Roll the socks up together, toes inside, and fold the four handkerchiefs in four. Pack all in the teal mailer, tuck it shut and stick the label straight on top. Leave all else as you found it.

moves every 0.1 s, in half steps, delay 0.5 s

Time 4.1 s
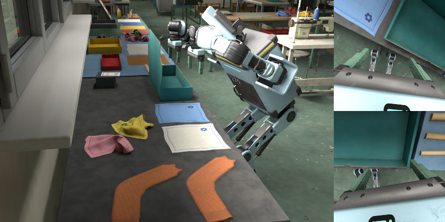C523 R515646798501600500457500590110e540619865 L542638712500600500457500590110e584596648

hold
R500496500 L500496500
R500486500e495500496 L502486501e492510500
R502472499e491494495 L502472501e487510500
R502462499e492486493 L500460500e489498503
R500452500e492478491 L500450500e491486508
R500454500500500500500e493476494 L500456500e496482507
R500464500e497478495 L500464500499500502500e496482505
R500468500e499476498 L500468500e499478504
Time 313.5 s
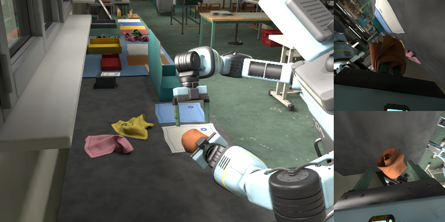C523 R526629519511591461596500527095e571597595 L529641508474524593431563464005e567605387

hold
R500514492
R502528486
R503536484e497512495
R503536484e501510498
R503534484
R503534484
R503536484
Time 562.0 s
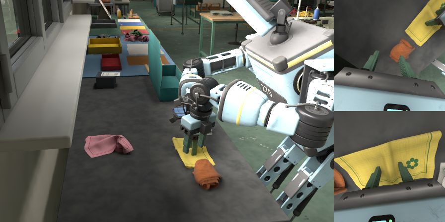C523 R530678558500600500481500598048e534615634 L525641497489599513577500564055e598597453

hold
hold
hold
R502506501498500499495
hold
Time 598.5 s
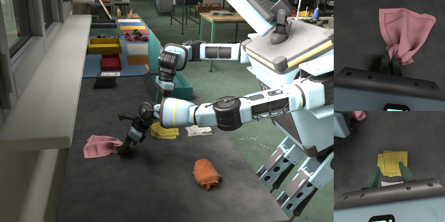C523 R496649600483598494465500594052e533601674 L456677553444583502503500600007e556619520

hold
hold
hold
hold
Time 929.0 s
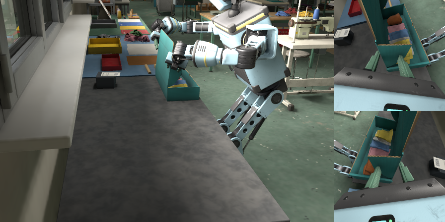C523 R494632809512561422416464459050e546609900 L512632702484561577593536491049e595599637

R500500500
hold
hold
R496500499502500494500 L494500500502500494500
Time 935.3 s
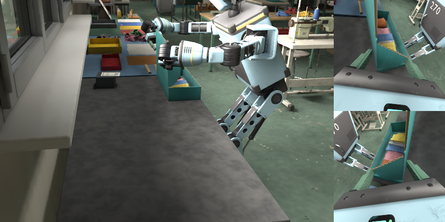C523 R494629811549555432418504444090e534608886 L512629700522556580597496477090e577599647

L500500500500500500494
hold
hold
R500500500500498500494 L500500500500500500494
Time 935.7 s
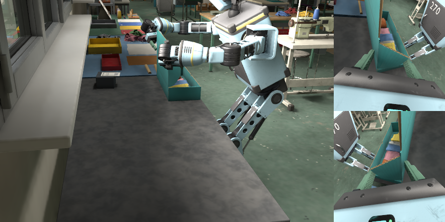C523 R494629811549556433418504444080e533608886 L512629700522556580597496477078e577598647

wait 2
R497500497500504500500 L494502500499496502500
R493500496499510502500e505492510 L489502501499492502500
R492500493499514502500 L489502503499488504500
R489500495499514502504 L489502503499488504500
R490500493501512502500 L489502501499488504504
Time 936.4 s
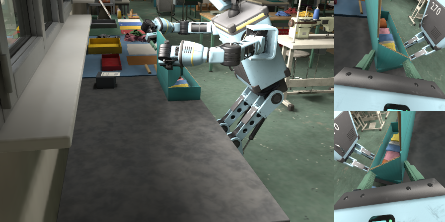C523 R494629811549556433418504444078e533608885 L512629700521556580597496477076e577598647

R489500495501512502504 L487502500499488504500
R493502494499512504500 L489502501500488506500
R493502494498512506504 L491504504500486506504
R493502494498512506500 L493504504500486508500e520494487
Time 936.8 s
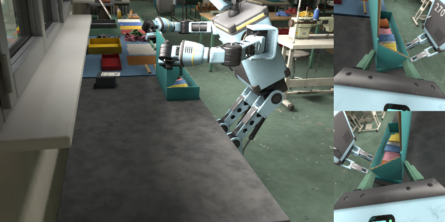C523 R493629811543556429414503450077e535607887 L511629700516556581599497483075e578598646

R493502496498512506504 L493504504500488508504
R495502494498514506500 L491504504500488508500
R495502494498512506504 L491504502500488508500
R495502494498510508500 L493504502500488508504
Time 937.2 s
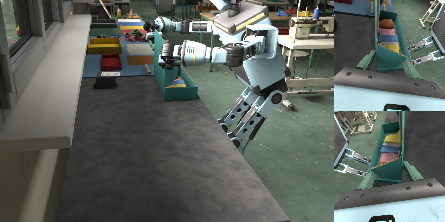C523 R491630809533557425408500460075e537608891 L508630701505557582600499494073e582599644

R497504497497510510504 L495506503499488510500
R499504498497510510500 L499506504499490512504
R501504498497510512504 L499506504499490512500
R499504496497510512500 L498506501499490512500
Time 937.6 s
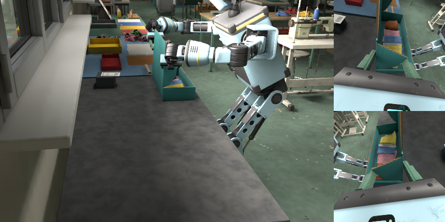C523 R489630808522558421405496470073e540608894 L506630702494557582600504505072e586598642

R499504496497508510500 L498506501499490510500
R501502498498504508504 L499504502500494508504
R500500500499502504500
hold
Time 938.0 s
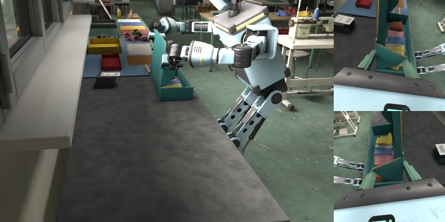C523 R489631807512557419403489478071e544609898 L506631702482557580598511514070e591599639

hold
hold
hold
R506504500495504509500 L506506502499498510500
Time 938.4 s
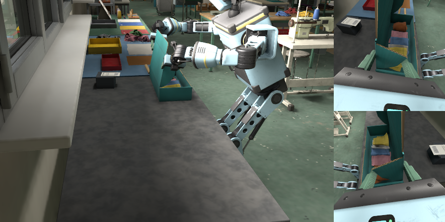C523 R489632806504556418403483483070e546609900 L506632703474556579597517519070e593599638

R515510500493510517500 L513510504497494518500
R520510502494512521500 L519512506498492522500
R520510502494510519500 L519512506498494520500
R518512501494506519500e533496524 L518514503496496520500
R518514503496502522500e529494521 L518516503496498520500
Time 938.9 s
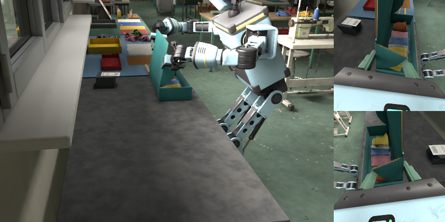C523 R489632806504556418403483484070e546609900 L506632703475556579597517519070e593599638

R517514505496500522500 L518516503496500522500
R515514504496500522500 L518516501496500520500
R515514504496500520500 L516516501496500520500
R513516504496500520500 L514518502496500520500
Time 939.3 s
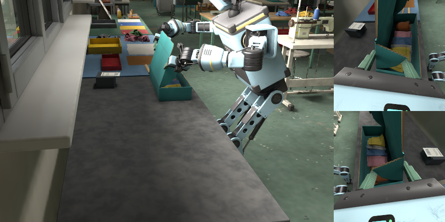C523 R493634806489551415406468493070e555609907 L509634704462552577592533523070e603601635

R513516504496502520500 L516518503496500520500
R513516504496502520500 L515518500496500520500
R510510503499500512500 L510512501497500512500
hold
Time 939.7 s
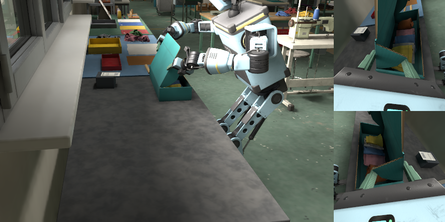C523 R497637807481546413412453494070e560609910 L513637705454548575585547522070e609603633

L501502498
hold
hold
hold
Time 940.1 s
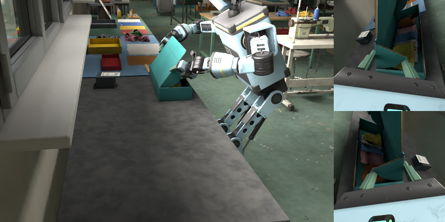C523 R500641807475541412420441496070e564610913 L516641705448542574578560520070e614605633

hold
hold
hold
R504506501498502506500 L502506499500498506500
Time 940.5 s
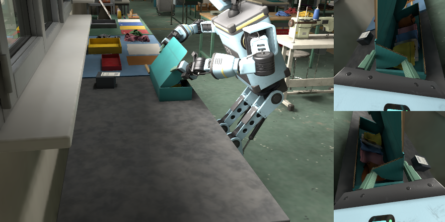C523 R500641807475541412420440495070e564610913 L516641705448543574577560520070e614605633

R506510502499502512500 L506512500499498512500
R510512503498500514500 L508514500498498514500
R508512502498500514500 L508514500496498513500
R508512502496500513500 L508514500496498513500
R508512502497500512500 L508514500497498512500
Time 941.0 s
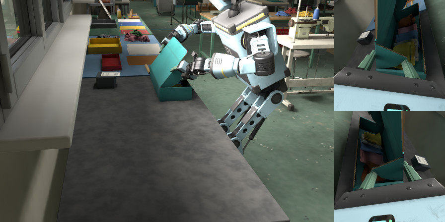C523 R500641807475541412420440495070e564610913 L516641705448542574577560520070e614605633

R508512502497500512500 L506514500499498512500
R506512502499502512500 L506512500499500512500
L504508499
L501504498
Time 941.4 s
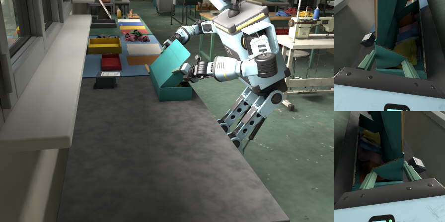C523 R502644808470535411428431497070e567611914 L518644706442537573569569520070e617606633

R499502502500500500500
hold
L501502498500498500500
hold
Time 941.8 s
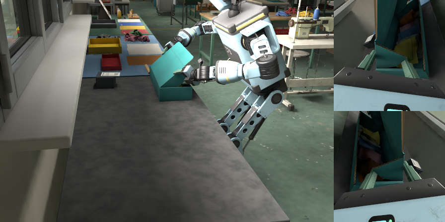C523 R503646808467532411433426498070e569612914 L519646706439533572564575519070e619608633

hold
hold
R501502504506496500490 L501502496494504498490
R500504506512490501510 L502504494490508499510e492486500
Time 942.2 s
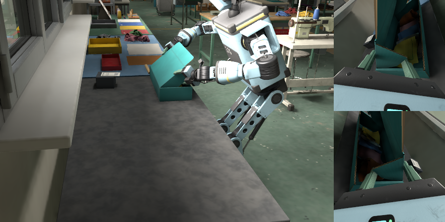C523 R503646808467532411434425498070e569612914 L519646706439533572563575519070e619608633

R502506509516486503508 L504506495488510499508
R502506509515486504500 L502504494488510499500
R502504509515486504500 L504504493484512497500
R500500508518484503500 L502502492482516497500
R498500508520484504500 L501500490480516496500
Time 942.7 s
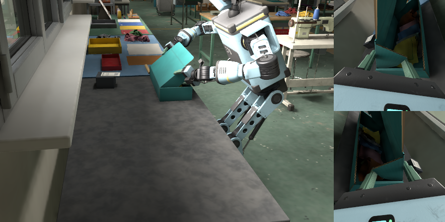C523 R503646808469533411434425496070e569612914 L519646706440535572564575517070e619608633

R496500507519484506500 L500502492480516498500
R498502506517482507500 L502504492482518499500
R500506506515480506500 L502506492483520501500
R500506506514478508500e480496490 L502508492485522502500
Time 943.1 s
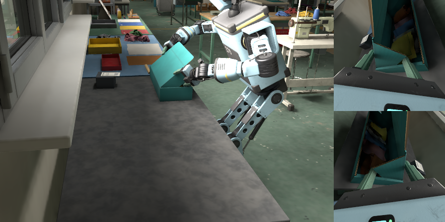C523 R503647810477542412437425480078e567611914 L520647705446543573565576504078e617605632

R500508508516478509500 L502508492484522504500
R502512509515480513500 L504512493481520507500
R504516507514480517500 L506516493478520510500
R504518507515480519500 L506520493480520511500
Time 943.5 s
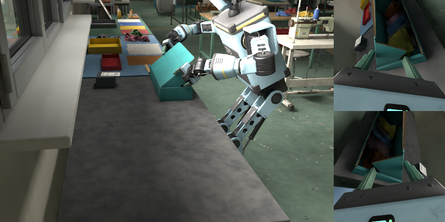C523 R503647812487554417445426460078e563611912 L521647703458555572565574482078e613604633

R502518507515480519500 L506520493480520511500
R502520507515482519500 L506520493478518512500
R500518506515484519500 L504520493478518512500
R500518506515486519500 L504520493478516512500
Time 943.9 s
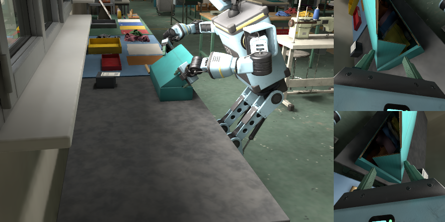C523 R503649814495562422459427445078e560611910 L521649701466562571558573463078e610605633

R500520506515486521500 L504522495480514513500
R501520504513488520500 L503524497481512515500
R501522502511490520500 L503524497483512516500
R499522502509490519500 L501524496483510516500e500496500
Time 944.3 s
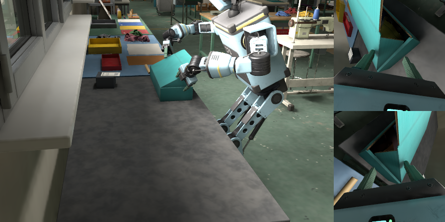C523 R504653815496570429479429432078e559611909 L522653700470570565544571445078e609605634

R499522502507492519500 L501524496485508514500
R499514502505496512500 L501516498491506508500
hold
L500502500498500499500
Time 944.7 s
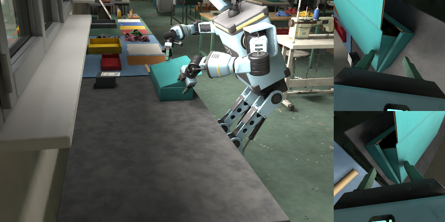C523 R504657817492575435494434425078e559611909 L523657699469575558532566432078e609605634

hold
hold
L492482500492500500497
L484460499482502497500
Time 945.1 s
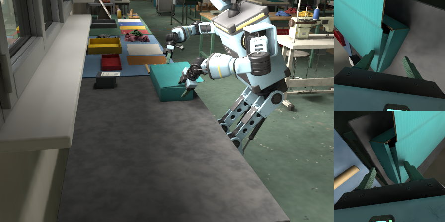C523 R504661817486577438507439421078e560612910 L523661698465577553522562425078e609605634

L479448502480502498495
L480450503480502498495
L481450501480502496500
L480454505480502496496
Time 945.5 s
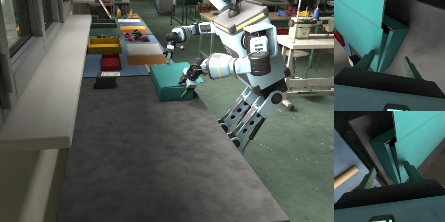C523 R504661817486578438507439421078e560612910 L523661698465578552522561424078e608604634

L472470525480502498500
L465486548478502498496e422478531
L464494558478502496500e415476540
L464494558478502496496
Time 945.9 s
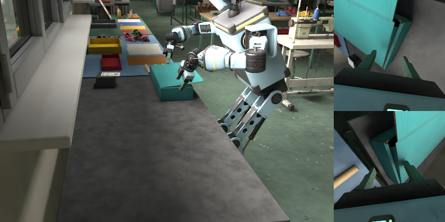C523 R504661817486577438507438421078e560612910 L519652698466584542521550416070e603601635

L462496558478502498500
L462496558478502498497
L462494558478502498500
L465494556480502498500
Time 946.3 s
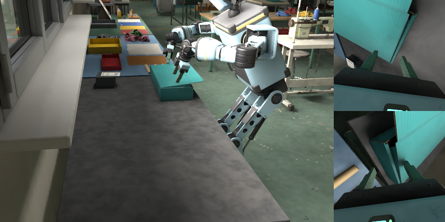C523 R504661817486577438507438421078e560612910 L513645705469591526521534408062e586596642

L470502552486502498500e445486561
L476514547490502499497e458494550
L478518546494502500500e463496550
L478518546494500500500e465502550
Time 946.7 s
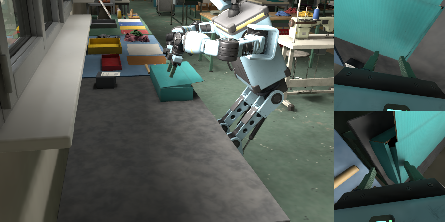C523 R504661817486577438507438422078e560612910 L505644717472595511520517404055e568592655

L478516546494500500500e466502553
L478516546494500498500e468508553
L478516546494500498500e473508550
L481518542494502500497e475504551
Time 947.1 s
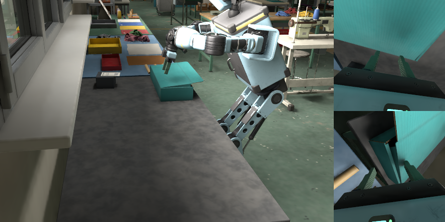C523 R504661817486577438507438422078e560612910 L499644727473596502519508402052e559590664

L486510527
hold
hold
hold
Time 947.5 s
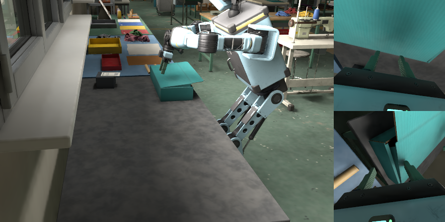C523 R504661817486577438507438421078e560612910 L494648737474597498519503402052e552591675

hold
hold
L496508499
L490518499
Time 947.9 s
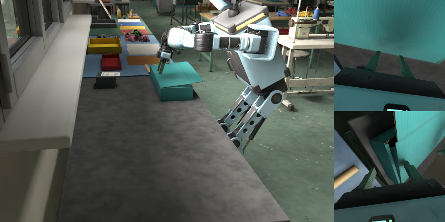C523 R504661817486577438507438422078e560612910 L491650743474596495518500402049e549592683

L488522499501500498500
L486520498
L486520498
L490520499
L494512498
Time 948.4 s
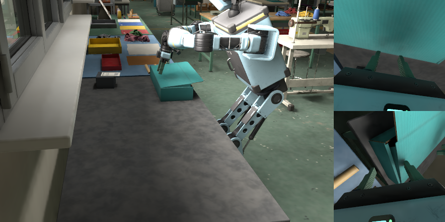C523 R504661817486577438507438421078e560612910 L491651743474596495518500402049e549592682

hold
hold
hold
L500504500
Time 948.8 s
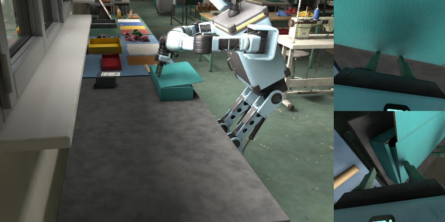C523 R504661817486577438507438421078e560612910 L488655743475597496518500402049e548595684

L500508500
L500512500
L500516500
hold
hold
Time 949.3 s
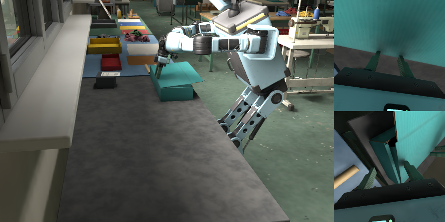C523 R504661817486577438507438421078e560612910 L487657742475597496518500402049e548596684

L500514500
hold
hold
hold
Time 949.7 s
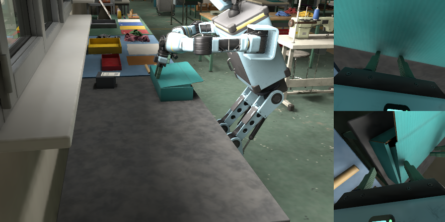C523 R504661817486577438507438421078e560612910 L487657742474597496518500402049e548596684

R498492499502500492500
R498484499504500485500
R496480499504500480500
R498482499504498480500
R498480499504498480500
R496480499504500480500
R496480499504500480500
R498482499505500483500
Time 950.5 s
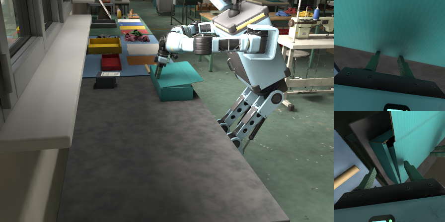C523 R504659817492579440502440420078e557612908 L487657742474597496518500402049e548596684

R498490499503500490500
hold
R498500499
hold
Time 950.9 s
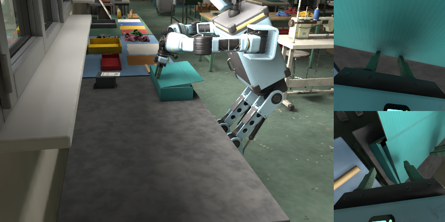C523 R504654817504581442494442419078e552612905 L487657742474597496518500402049e548596684

hold
hold
R498502499
R496504501
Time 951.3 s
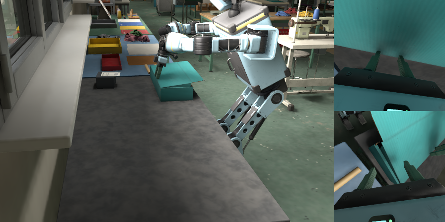C523 R504652817509582443490444418078e551612903 L487657742474597496518500402049e548596684

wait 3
R501492498509512498500
R503484497517524499500
R503480497521528498500
R502482499521526498497
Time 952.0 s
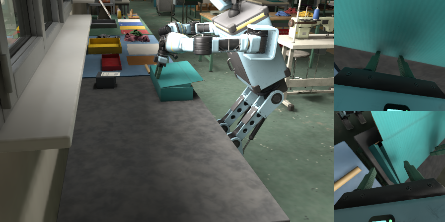C523 R503653817509582443490444418078e551612903 L487657742474597496518500402049e548596684

R503482497521526498500
R505482497521526498500e479478486
R505480497521528500500
R504480499521528500497
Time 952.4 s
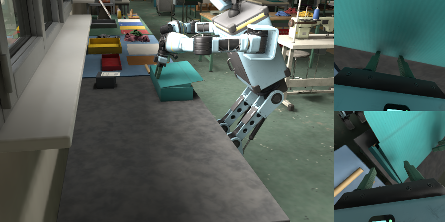C523 R504650817503587451478453415078e550610903 L487657742474597496518500402049e548596684

R504482499521526498500
R505482497521526498500
R505482497521526498500
R506480500521526498500
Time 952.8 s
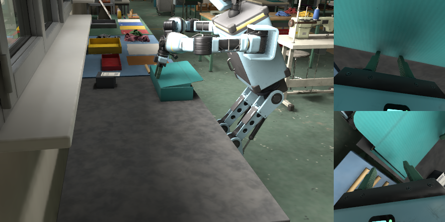C523 R505646816496593464463465414075e547607901 L487657742474597496518500402049e548596684

R506480500521528498500
R507482496520528497497
R511488491509530498500
R513492483498530501500
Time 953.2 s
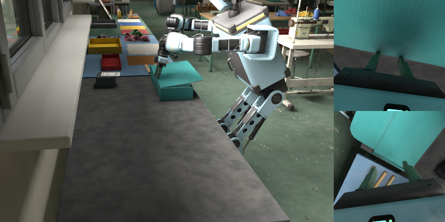C523 R507642816491598481445479419072e541603896 L487657742474597496518500402049e548596684

R514496479493532502500
R515496477493532502500
R515496477494532500500
R516496480494532500497
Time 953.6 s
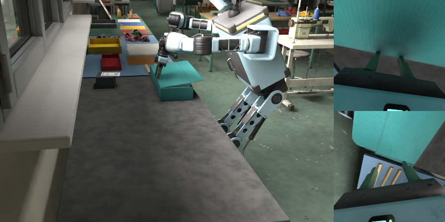C523 R509638815490599498427491432069e534600888 L487657742474597496518500402049e548596684

R516496480493532502500e493490488
R514496479493532502500
R514494479493532502500
R514496479493534502500
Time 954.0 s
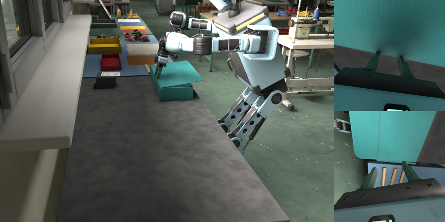C523 R512636811487599496413487452069e533600886 L487657742474597496518500402049e548596684

R514496479493534502500
R514496479493532502496
R514496479493532502500
R516496480493532502500
